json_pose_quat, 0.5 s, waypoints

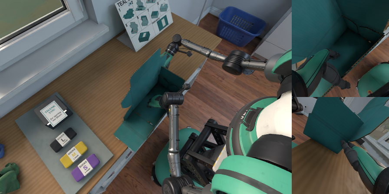R 515 -174 784, -3 33 -94, 1 94 33, 28, tips 54 104 74, 26 142 98, 4 153 102, -18 145 97, -40 123 85. L 364 17 813, -29 4 -96, -94 16 29, 96, tips 15 9 123, 21 -104 125, 4 -105 125, -12 -107 122, -28 -105 102. Base. Camera 248 317 1545, 27 -37 -89, -77 -64 3
{"right": {"position": [0.515, -0.174, 0.784], "rotation": [0.016, -0.004, -0.986, -0.168], "gripper": 0.028, "thumb": [0.054, 0.104, 0.074], "index": [0.026, 0.142, 0.098], "middle": [0.004, 0.153, 0.102], "ring": [-0.018, 0.145, 0.097], "little": [-0.040, 0.123, 0.085]}, "left": {"position": [0.364, 0.017, 0.813], "rotation": [0.096, 0.640, -0.755, -0.110], "gripper": 0.096, "thumb": [0.015, 0.009, 0.123], "index": [0.021, -0.104, 0.125], "middle": [0.004, -0.105, 0.125], "ring": [-0.012, -0.107, 0.122], "little": [-0.028, -0.105, 0.102]}, "base": [0.000, 0.000, 0.000]}

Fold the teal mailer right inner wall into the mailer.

{"right": {"position": [0.501, -0.172, 0.816], "rotation": [0.146, -0.003, -0.978, -0.147], "thumb": [0.054, 0.105, 0.074], "index": [0.027, 0.143, 0.096], "little": [-0.040, 0.122, 0.086]}, "left": {"position": [0.360, 0.017, 0.796], "rotation": [0.120, 0.631, -0.755, -0.134], "thumb": [0.016, 0.007, 0.124], "index": [0.022, -0.106, 0.124], "middle": [0.009, -0.125, 0.121], "ring": [-0.012, -0.107, 0.121], "little": [-0.028, -0.104, 0.103]}}
